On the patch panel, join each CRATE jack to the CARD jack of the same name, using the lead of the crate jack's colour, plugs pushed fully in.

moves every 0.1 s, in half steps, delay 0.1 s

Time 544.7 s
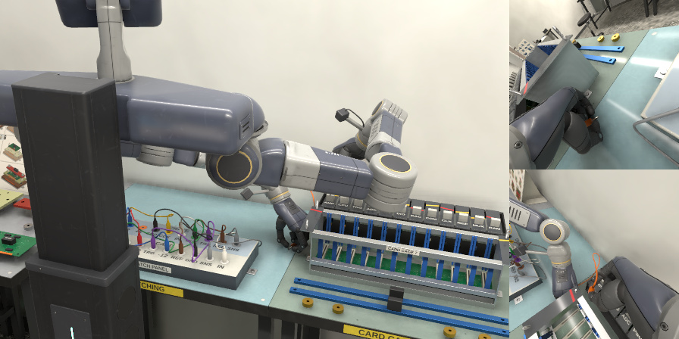C523 R553653579464590476476516596000t511538623i517556626m507545563r490543556l478542551e566614492 L528702574500600500427500569005t518468607i518438608m507457574r490460566l478461559e440629575

Li501505500
Li500505500
Li500505500
Lt500503499i500503499
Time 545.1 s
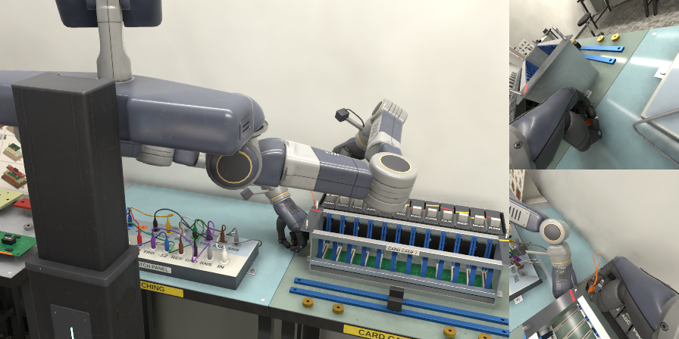C523 R553653579464590476476516596000t511538623i517556626m507545563r490543556l478542551e566614492 L528702574500600500427500569000t518463607i519444608m507457574r490460566l478461559e440629575

Lt500500498i501503498m500500499r500500499
Lt500496497i501505497m500500497r500500497l501500498
L497500497t500494497i501505497
Lm500500497r500500497l501499497
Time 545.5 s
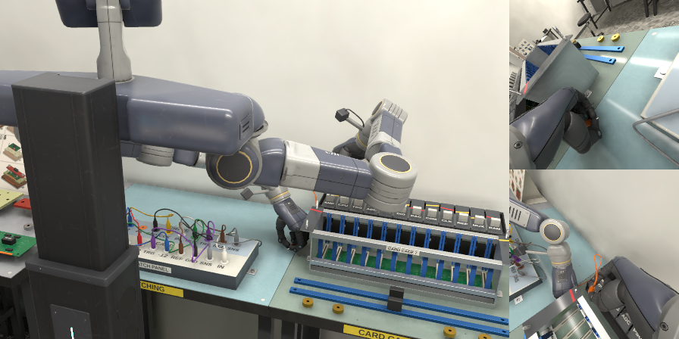C523 R553653579464590476476516596000t511538623i517556626m507545563r490543556l478542551e566614492 L528702574500600500427500569000t518464606i519448607m507457573r490460566l478461559e440629575

L496502499m500500497r500500497
Li501504498m500500497l500500498
Lm500500497r500500497l500500498
Lm500500497l500500498
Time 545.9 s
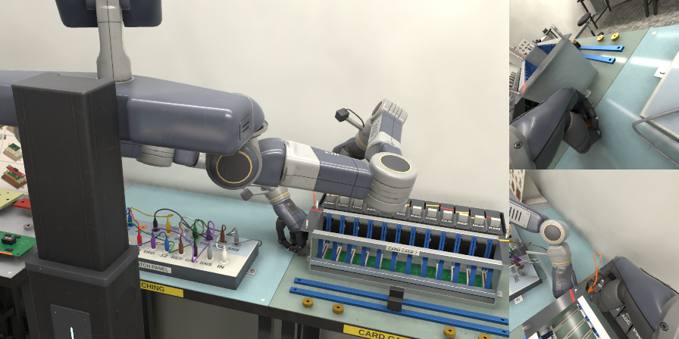C523 R553653579464590476476516596000t511538623i517556626m507545563r490543556l478542551e566614492 L528703574500600500427500569000t518462605i519448607m507456569r491460561l479460556e440629575

Lm500500497r499500497l500499498
L497500497
Lm500500497r500499498l500499498
hold
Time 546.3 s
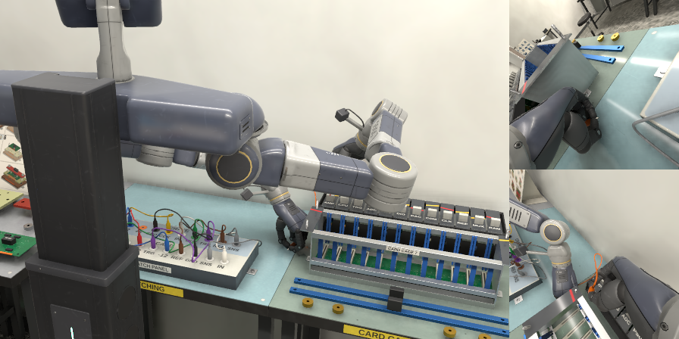C523 R553653579464590476476516596000t511538623i517556626m507545563r490543556l478542551e566614492 L528703574500600500427500569000t518462605i520448607m507456565r490460558l478459553e440629575

hold
Lt501496499m500499499r499499499l500499499
hold
hold
Lr500499499
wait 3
L497480497
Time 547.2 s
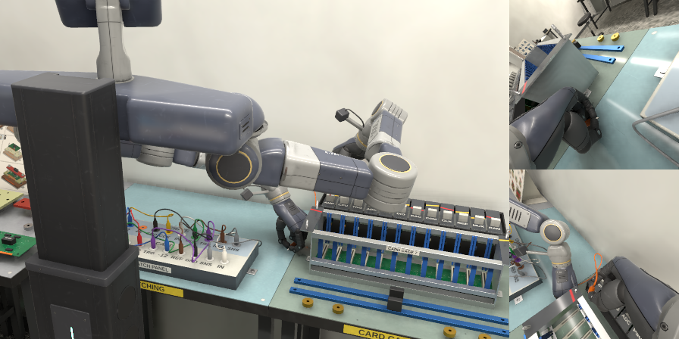C523 R553653579464590476476516596000t511538623i517556626m507545563r490543556l478542551e566614492 L528703574500600500427500569000t518462605i520448607m507455563r490458556l478458551e440629575

L497460497
L494444500
R493498499 L486440503501502499500
R477498500 L456450515506504494500
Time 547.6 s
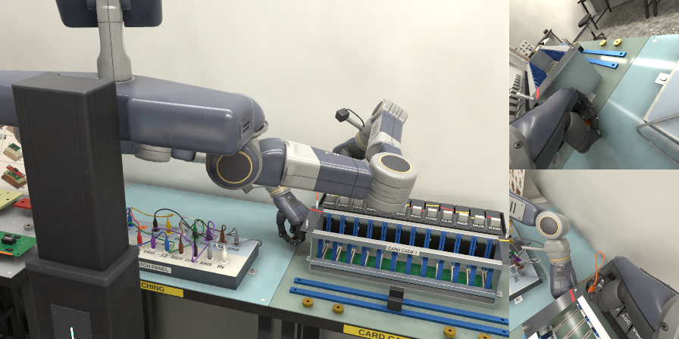C523 R553654579464590476476516596000t511538623i517556626m507545563r490543556l478542551e566614492 L527696574500600500427500569000t518462606i520448607m507455563r490458556l478458551e437627579

R456498501e501496499 L424466528509508492500e411492560
R428498501e500496497 L404478534509510489500e394496558
R408498501 L401480534509512489500e397500543
R400502501 L404480534509512489500e398502531
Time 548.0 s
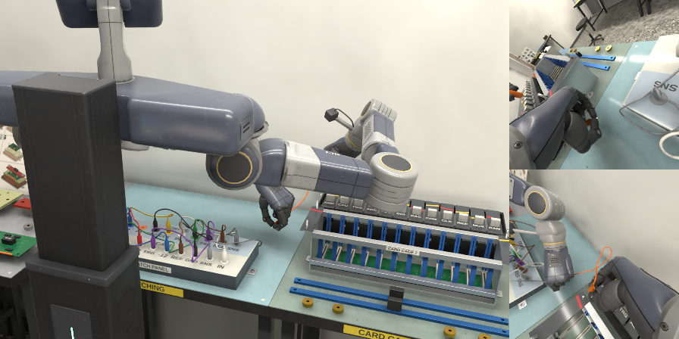C523 R544654580464590476476516596000t511538623i517556626m507545563r490543556l478542551e566613491 L514688580506600506431500572000t518462606i520448607m507455563r490458556l478458551e419625591

R397504501 L405482532510512490500e401506519
R395502502 L404484534510510490500e398506511
R394502504 L404486534510510487500e398506502
R394502504 L402486535510512484500e397510493
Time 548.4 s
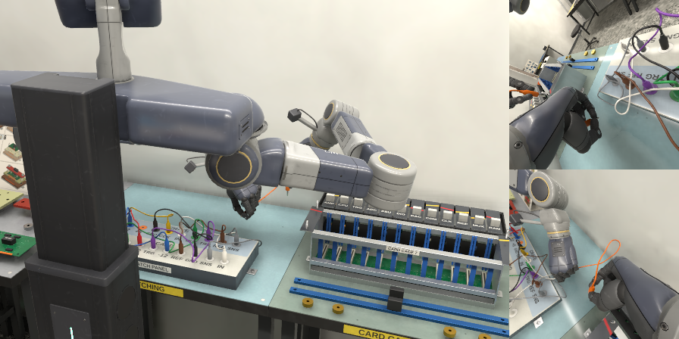C523 R522654581464590476476516596000t511538623i517556626m507545563r490543556l478542551e566613493 L493684588516598513437500578000t518462606i520448607m507455563r490458556l478458551e396625596

R395504502 L402486535510512484500e395514483
R395502502 L402488535511510483500e400516473
R395502502 L402490535511510483500e404520463
R397502501 L401490536511510483500e411518456
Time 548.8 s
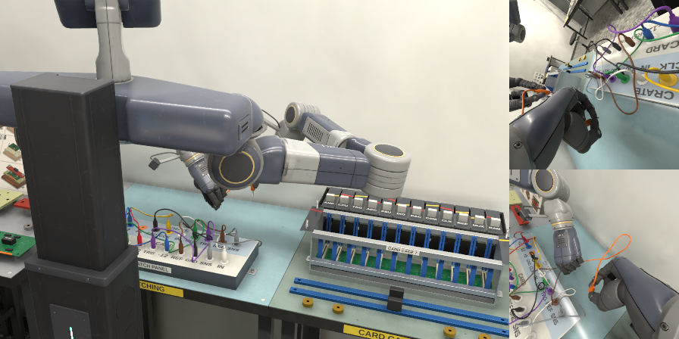C523 R499655582464590476476516596000t511538623i517556626m507545563r490543556l478542551e565611502 L473681596529594519444501583000t518462606i520448607m507455563r490458556l478458551e372628592

R397504501 L401490536511512483500e417518450
R395504502 L402492535513512482500e428520447
R395504502499502501500 L402494535511510480500e435520443
R397502501 L402496535511510480500e444520443
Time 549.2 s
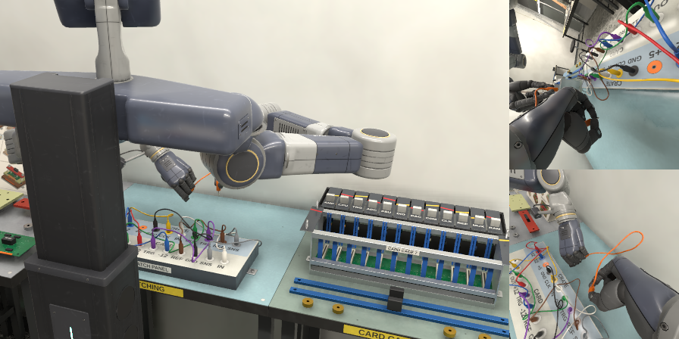C523 R476656583464590476476516596000t511538623i517556626m507545563r490543556l478542551e561608519 L452679605544587524451500587000t518462606i520448607m507455563r490458556l478458551e353633581

R398502502500500500500 L402498535511512477500e456520448
R398504502 L402498535511512477500e468518453
R398504502 L404498536511510477500e476512462
R400504501 L408498535510510479500e483506474
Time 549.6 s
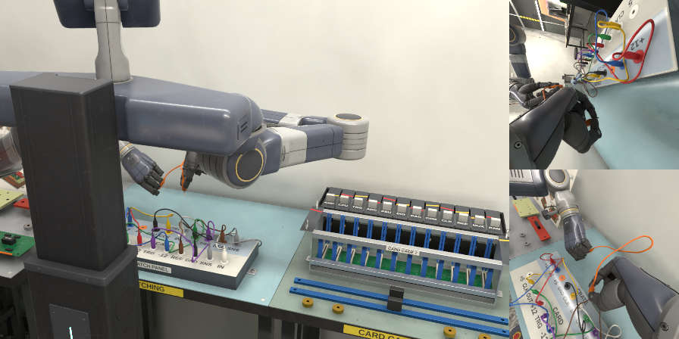C523 R453657584464590476476516596000t511538623i517556626m507545563r490543556l478542551e551606538 L431678613560575527458501591000t518462606i520448607m507455563r490458556l478458551e342637568

R402506501 L415498531509510480500e490504484
R411518501 L433498524507508484500e497502494
R426534500 L456498515507506490500e500498500
R459552498 L480498506504504496500
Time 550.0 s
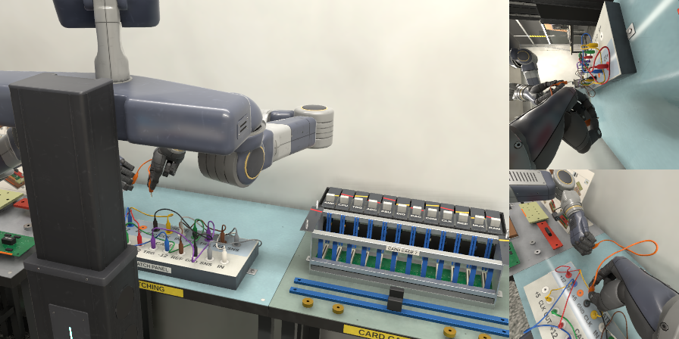C523 R432660585464590475476517596000t511538623i517556626m507545563r490543556l478542551e534607554 L413677620573563527465501594000t518462606i520448607m507455563r490458556l478458551e339638563

R489568497
R501568496 L504498499
R503560497
R501546499e494524497
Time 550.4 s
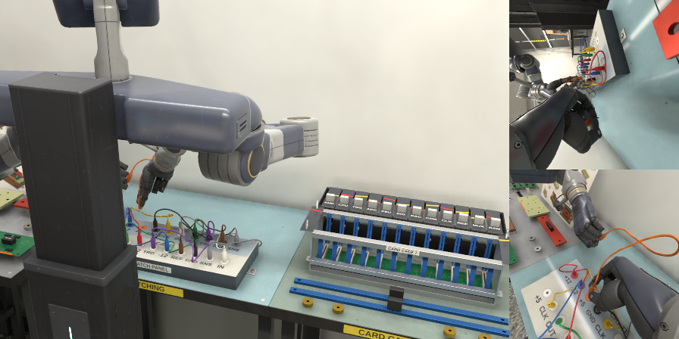C523 R426673585464590475476517596000t511538623i517556626m507545563r490543556l478542551e528616556 L410677621574561526466500594000t518462606i520448607m507455563r490458556l478458551e339638564

R500530497e499512499
R500514497
hold
hold
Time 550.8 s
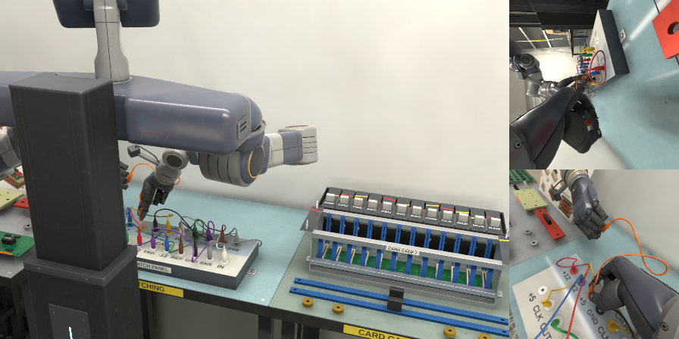C523 R426681585464590476476516596000t511538623i517556626m507545563r490543556l478542551e528620555 L410677621574561527466500594000t518462606i520448607m507455563r490458556l478458551e339638564

R503498497
hold
hold
hold
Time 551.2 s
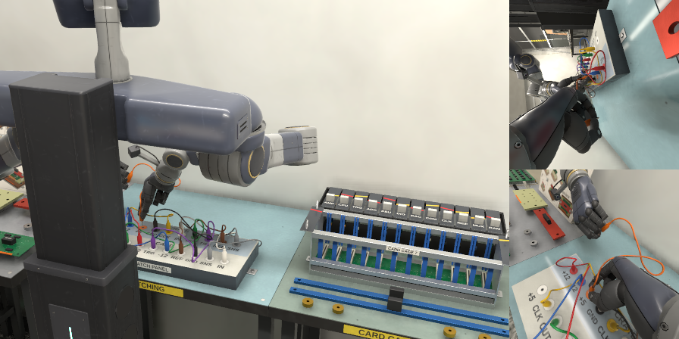C523 R426681585464590476476516596000t511538623i517556626m507545563r490543556l478542551e528620555 L410677621574561527466500594000t518462606i520448607m507455563r490458556l478458551e339638564

hold
R503498497 L503498497
R504498499 L506500497
hold
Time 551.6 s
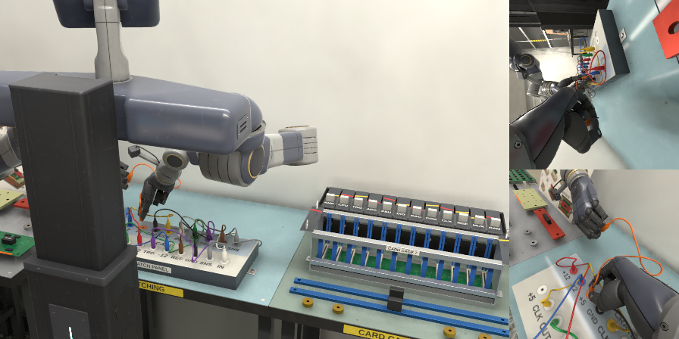C523 R426681585464590476476516596000t511538623i517556626m507545563r490543556l478542551e528620555 L410677621574561527466500594000t518462606i520448607m507455563r490458556l478458551e339638564

Li500505497r500499500
hold
hold
hold
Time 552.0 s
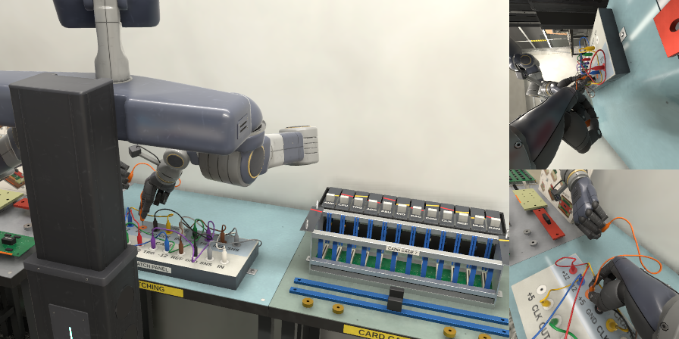C523 R427680585464590476476516596000t511538623i517556626m507545563r490543556l478542551e528620555 L411677621574561527466500594000t518462606i519448608m507455563r490457556l478458551e339638564

hold
R501500496
R503502494
R503504494
R501506496
R500508497
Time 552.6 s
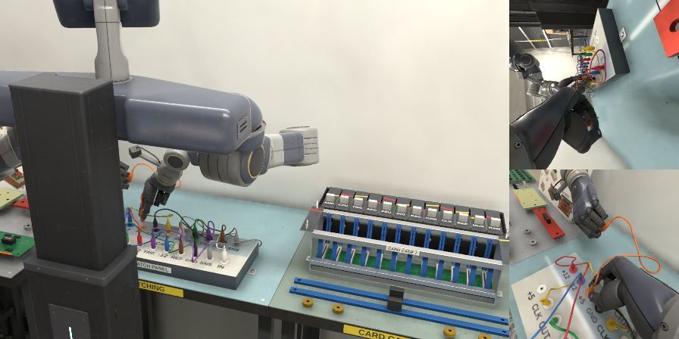C523 R427681584464590476476516596000t511538623i517556626m507545563r490543556l478542551e529620555 L411677621574561527466500594000t518462606i519448608m507455563r490457556l478458551e339638564

R501508499
R501508499
R503510497
R501500499500500500500
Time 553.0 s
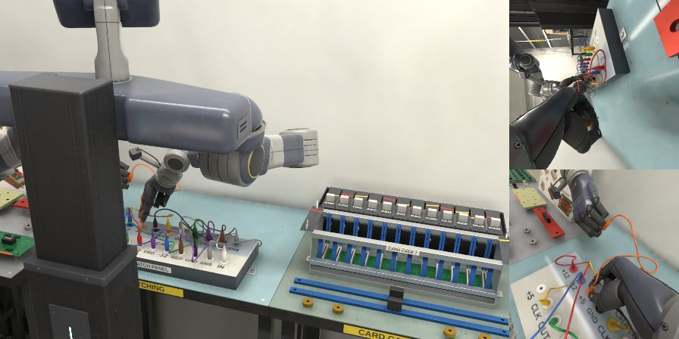C523 R427682584464590476476516596000t511538623i517556626m507545563r490543556l478542551e528621554 L411677621574561527466500594000t518462606i519448608m507455563r490457556l478458551e339638564

hold
R500500497
hold
hold
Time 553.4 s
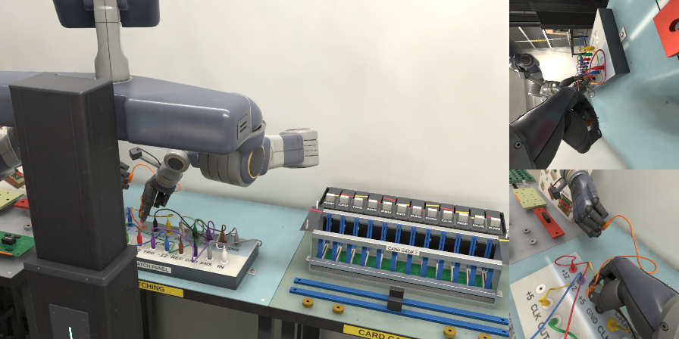C523 R427682585464590476476516596000t511538623i517556626m507545563r490543556l478542551e528621554 L411677621574561527466500594000t518462606i519448608m507455563r490457556l478458551e339638564

hold
hold
R501494499
R503490497
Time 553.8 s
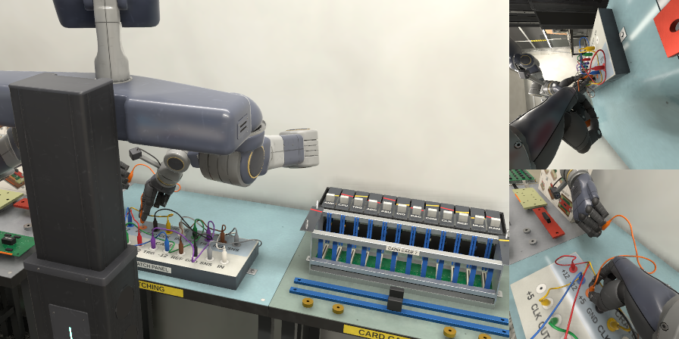C523 R427682584464590476476516596000t511538623i517556626m507545563r490543556l478542551e529621554 L411677621574561527466500594000t518462606i519448608m507455563r490457556l478458551e339638564

hold
R500496497
hold
hold
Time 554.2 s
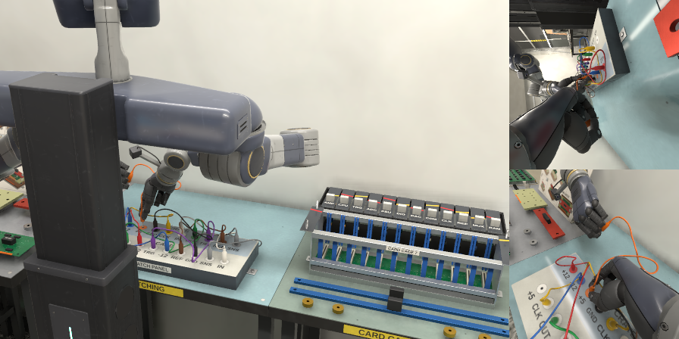C523 R427681584464590476476516596000t510538623i517556626m507545563r490543556l478542551e529621554 L411677621574561527466500594000t518462606i519448608m507455563r490457556l478458551e339638564

hold
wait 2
R501498499499500499500
R501498499494498497500
R499502499
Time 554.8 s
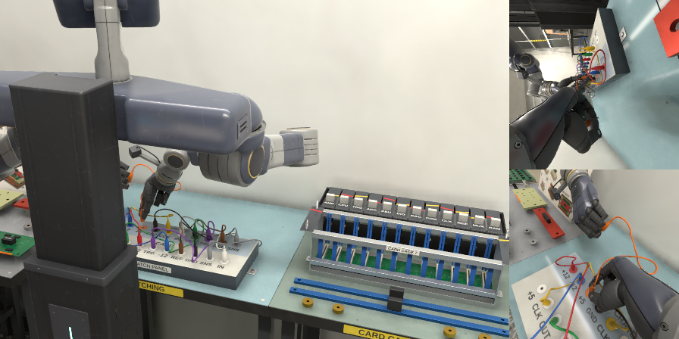C523 R427681584464590475476517596000t510538623i517556626m507545563r490543556l478542551e528620555 L411677621574561527466500594000t518462606i519448608m507455563r490457556l478458551e339638564

R500506497
R501508496
R503508497
R501508499
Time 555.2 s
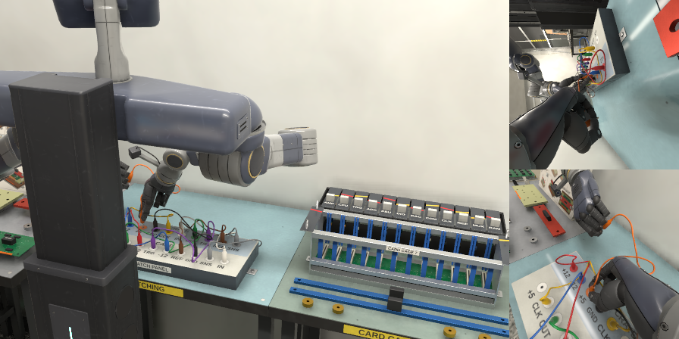C523 R427682584465590473475519595000t511538623i517556626m507545563r490543556l478542551e528620555 L411677621574561527466500594000t518462606i519448608m507455563r490457556l478458551e339638564

R501510499
R501498499500500500500
hold
hold
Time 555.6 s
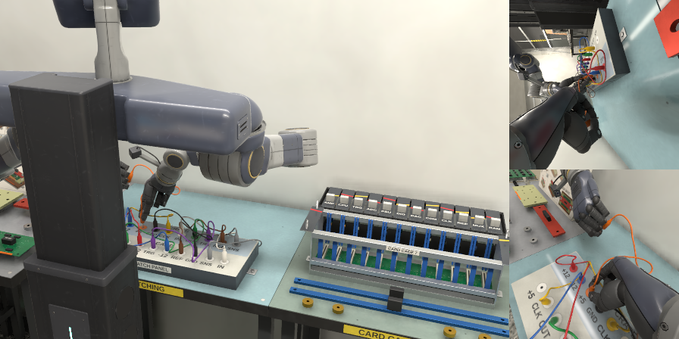C523 R427682585465590473475519595000t510538623i517556626m507545563r490543556l478542551e528621555 L411677621574561527466500594000t518462606i519448608m507455563r490457556l478458551e339638564

hold
R501500496
hold
hold
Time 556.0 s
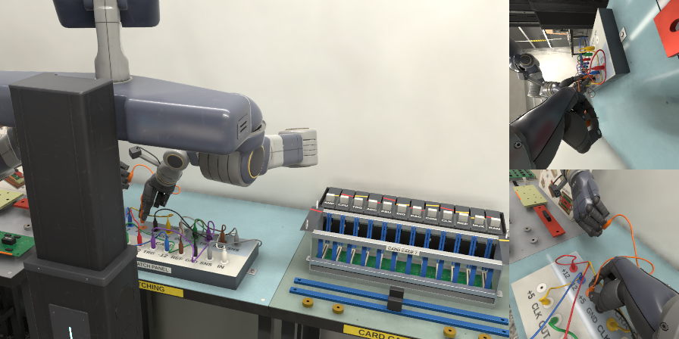C523 R427682585465590473475519595000t510538623i517556626m507545563r490543556l478542551e528621555 L411677621574561527466500594000t518462606i519448608m507455563r490457556l478458551e339638564

R501502499
R501504499
R501506496499500499500
hold
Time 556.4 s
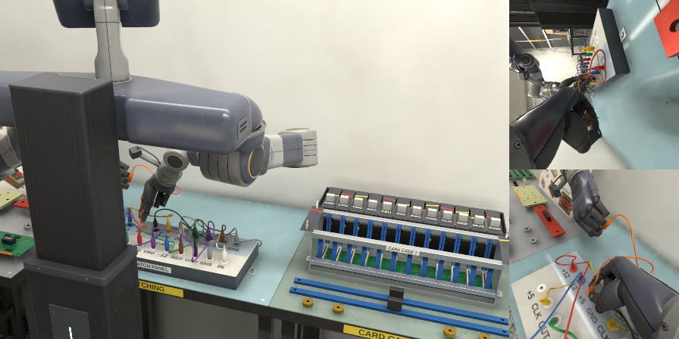C523 R427682585465590473475519595000t511538623i517556626m507545563r490543556l478542551e528621555 L411677621574561527466500594000t518462606i519448608m507455563r490457556l478458551e339638564

hold
R501504499
R503500497
R503502497
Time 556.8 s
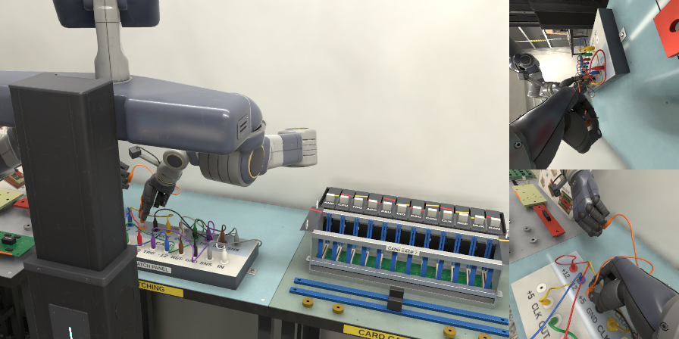C523 R427682585465590473476519595000t511538623i517556626m507545563r490543556l478542551e528621555 L411677621574561527466500594000t518462606i519448608m507455563r490457556l478458551e339638564

R501500496
R500500494
R500500494
R499500496 Li501506496
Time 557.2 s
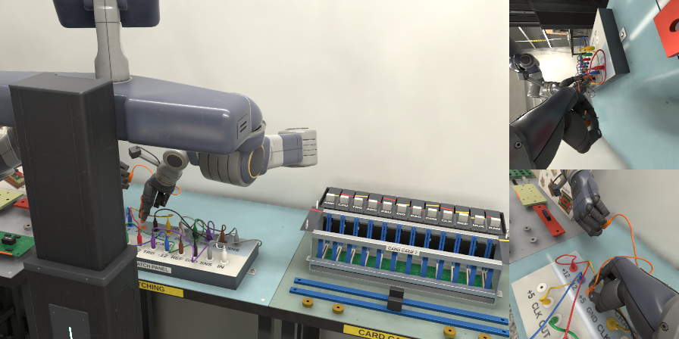C523 R427682584465590473476520595000t510538623i517556626m507545563r490543556l478542551e528621555 L411677621574561527466500594000t518462606i519448608m507455563r490457556l478458551e339638564

R499498499
R497500500
R499504499
hold
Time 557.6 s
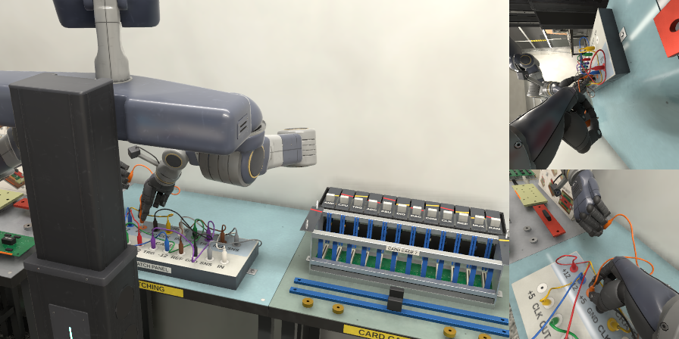C523 R426682585465590473476520595000t510538623i517556626m507545563r490543556l478542551e527621555 L411677621574561527466500594000t518462606i519448608m507455563r490457556l478458551e339638564

R503504497
hold
R503502500
hold
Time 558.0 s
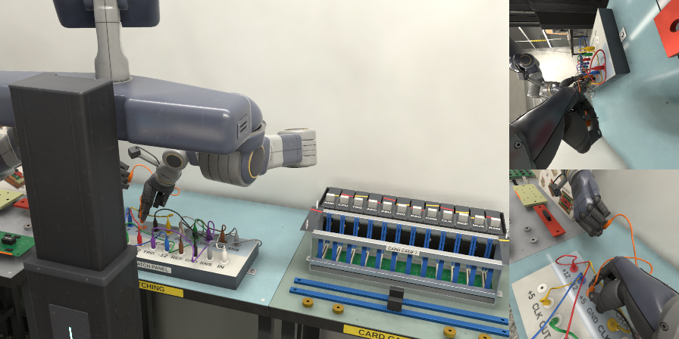C523 R426682585465590473475520595000t510538623i517556626m507545563r490543556l478542551e527621555 L411677621574561527466500594000t518462606i519448608m507455563r490457556l478458551e339638564

R503502500
R503500500
R504498499
hold
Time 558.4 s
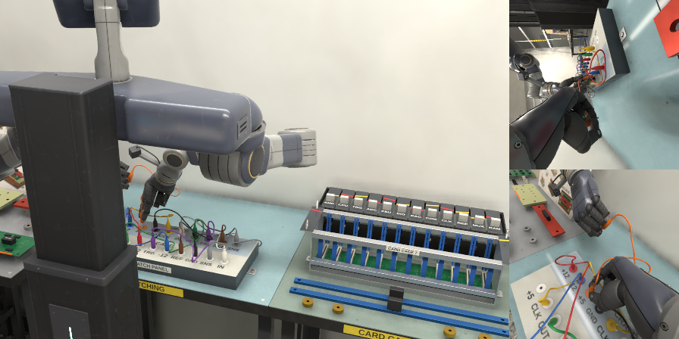C523 R427682585465590472475520595000t510538623i517556626m507545563r490543556l478542551e527621555 L411677621574561527466500594000t518462606i519448608m507455563r490457556l478458551e339638564

R504498496
hold
R501502496
R500504497
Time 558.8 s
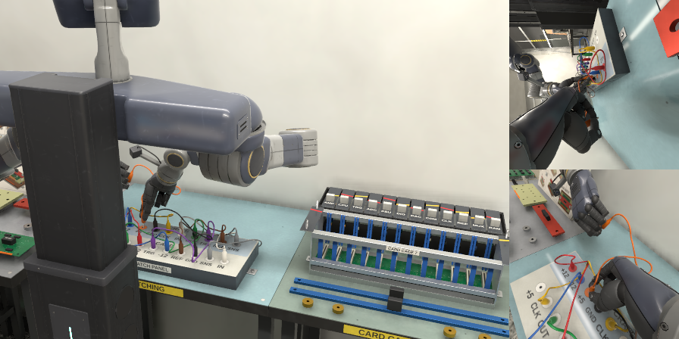C523 R427682585465590473475520595000t510538623i517556626m507545563r490543556l478542551e528621555 L411677621574561527466500594000t518462606i519448608m507455563r490457556l478458551e339638564

R501508499
hold
R501506496
R501504493
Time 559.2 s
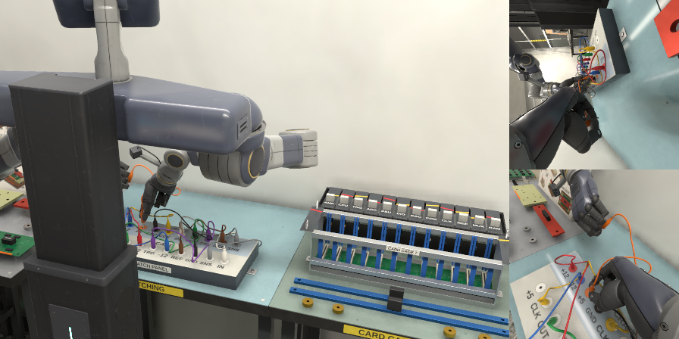C523 R427682585465590473475519595000t510538623i517556626m507545563r490543556l478542551e528621555 L411677621574561527466500594000t518462606i519448608m507455563r490457556l478458551e339638564

R501502493
R503502494
R501500493
R499500493
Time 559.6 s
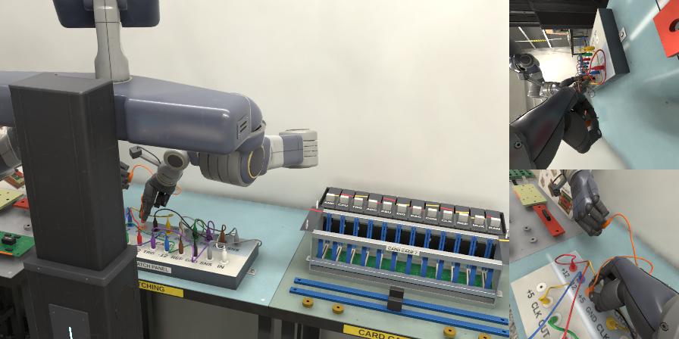C523 R427682584465590473476519595000t510538623i517556626m507545563r490543556l478542551e528621555 L411677621574561527466500594000t518462606i519448608m507455563r490457556l478458551e339638564

hold
R496498496
R496500499
R500502500
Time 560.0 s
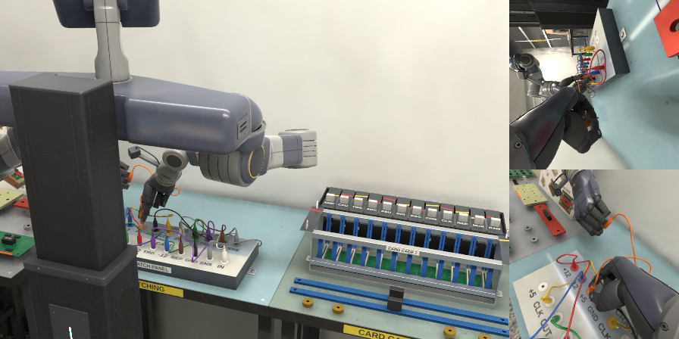C523 R426682584465590473475520595000t510538623i517556626m507545563r490543556l478542551e528621555 L411677621574561527466500594000t518462606i519448608m507455563r490457556l478458551e339638564

R501504499
R503506497
Lt500497499
R503506500
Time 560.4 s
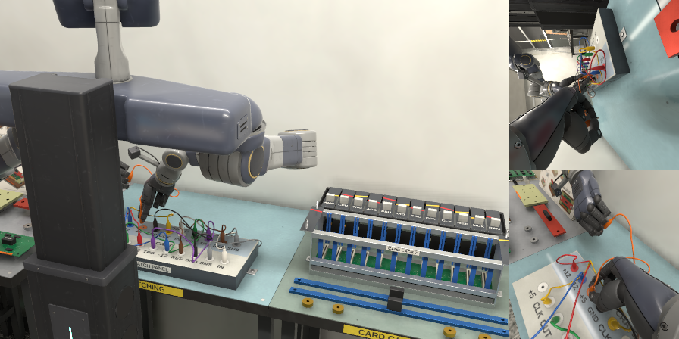C523 R426682584465590473475519595000t510538623i517556626m507545563r490543556l478542551e528622555 L411677621574561527466500594000t518462606i519448608m507455563r490457556l478458551e339638564

R501502499
R499502499
hold
R501504499
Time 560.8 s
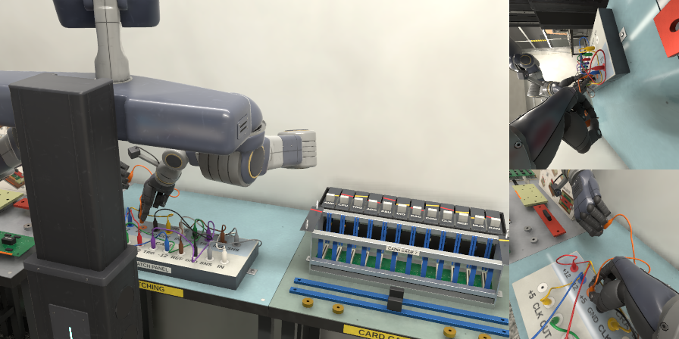C523 R426682584465590472475520595000t510538623i517556626m507545563r490543556l478542551e527622555 L411677621574561527466500594000t518462606i519448608m507455563r490457556l478458551e339638564

R503506497
hold
R501508496
R500506497
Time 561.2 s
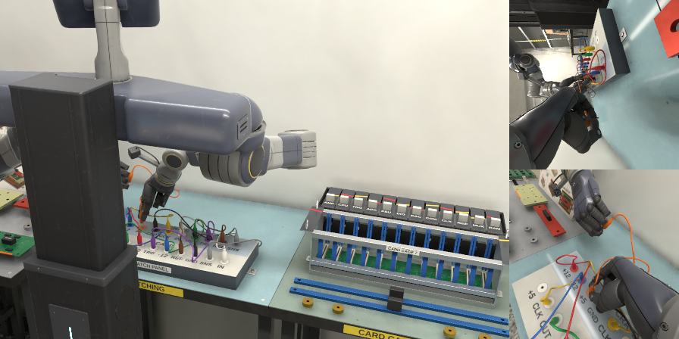C523 R426682584465590473475520595000t510538623i517556626m507545563r490543556l478542551e527622555 L411677621574561527466500594000t518462606i519448608m507455563r490457556l478458551e339638564

R500504500
R501504499
hold
hold
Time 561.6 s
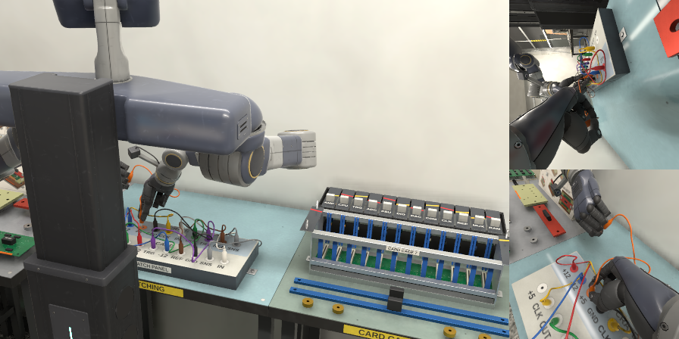C523 R426682585465590472475520595000t510538623i517556626m507545563r490543556l478542551e527622555 L411677621574561527466500594000t518462606i519448608m507455563r490457556l478458551e339638564

hold
R501506499
R500504500
R501502499
hold
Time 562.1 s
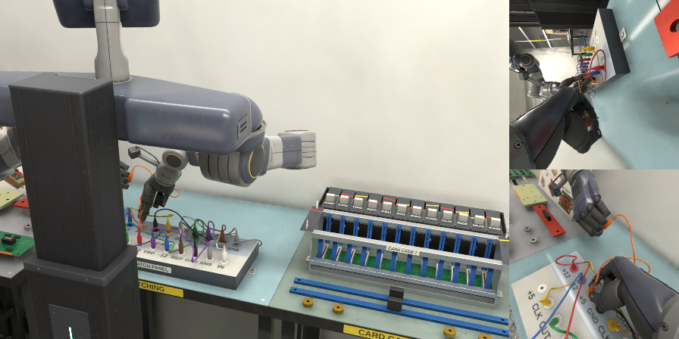C523 R426682585465590472475520595000t510538623i517556626m507545563r490543556l478542551e527622555 L411677621574561527466500594000t518462606i519448608m507455563r490457556l478458551e339638564

R503504497
hold
R501506499
hold
